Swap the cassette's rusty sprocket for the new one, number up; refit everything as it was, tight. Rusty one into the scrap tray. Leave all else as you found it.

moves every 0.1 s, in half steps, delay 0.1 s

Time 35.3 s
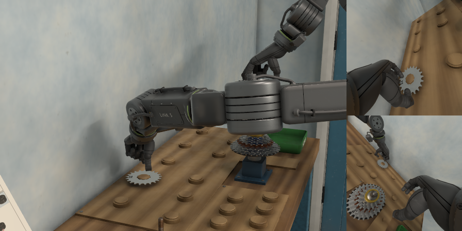C516 R555568552500600500404500528050t513508605i520570605m505571605r492534556l482533550e618501606 L480610522500600500526500403019t514482590i514439592m505463562r492466555l482467549e533551445

hold
R500502493t500501500 L511492495502498499500t500503500i500498499
R499504487i500499500m500499500 L522484490502498496500t499506500i499495499
R494508475 L542468480503496493500
R490512466500502500500 L558456472504494488500
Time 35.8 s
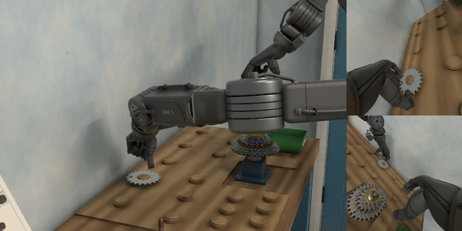C516 R554569550500600500404500528049t513509604i520570605m505570605r492534556l482533550e616501605 L484607521502600501527500404026t513487590i513435591m505463562r492466555l482467550e533549441

R486516459500504500500 L571446467506490487500e519466436
R484518456500508500500 L578440462505490485500e525460432
R487520461500512500500 L582438462505490482500
R490522466498518501500 L584436461505490482500
R494520475499522503500e469484448 L585438462505490482500
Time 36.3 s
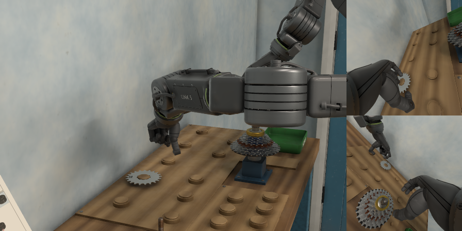C516 R551573541501600500406501535048t513509605i520569605m505570605r492534556l482533550e606500595 L500595513512599506535501406027t513488590i513434591m505463562r492466555l482467550e539542425

R496520483499524503500e480474442 L583438464505490482500
R498516489501522502500e484478449 L579440464504492483500
R500514493500520500500e484492463 L574444467505492485500
R500510496500514500500 L558456475504494488500
R499506498500510500500 L540470484502496492500
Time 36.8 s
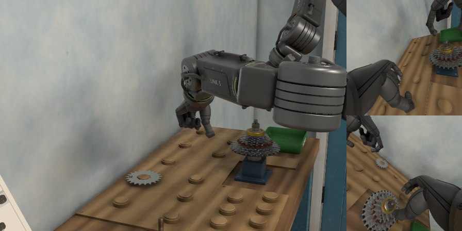C516 R550577538500600500413500550048t513509605i520569605m505570605r492534556l482533550e602497585 L517582505522597511541501409027t513488590i513434591m505463562r492466555l482467550e548539412

R500502500500506500500 L523484492
hold
R503500501 L506496501501500497500
L503498501
hold
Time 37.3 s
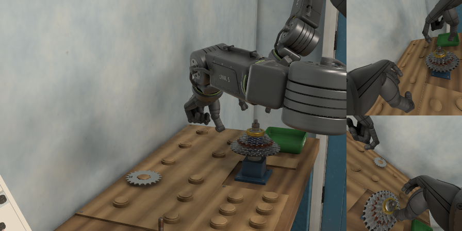C516 R550578538500600500415500552048t513509605i520569605m505570605r492534556l482533550e602497584 L520580504524596511542500409027t513488590i513434591m505463562r492466555l482467550e549539410

hold
hold
R504498502
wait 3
R504510502
R504522502
R504538502
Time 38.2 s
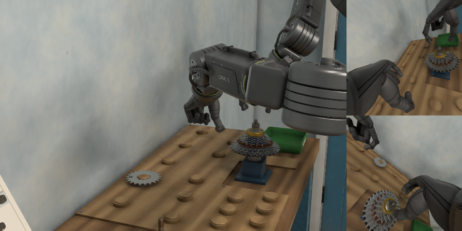C516 R550578538500600500415500552048t513509605i520569605m505570605r492534556l482533550e601497584 L520580504524596511542500409027t513488590i513434591m505463562r492466555l482467550e549539410

R503550501
R503550501
R503544501
R504532502
R504526502
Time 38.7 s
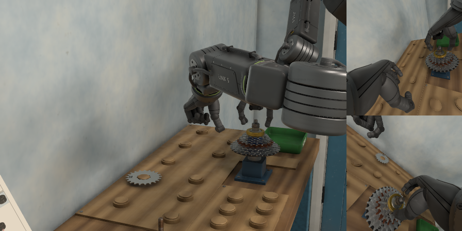C516 R550588538500600500415500552048t513509605i520569605m505570605r492534556l482533550e596501583 L520580504524596511542500409027t513488590i513434591m505463562r492466555l482467550e549539410

R503518501e491506494
R503514501
R503508501
R503506501
hold
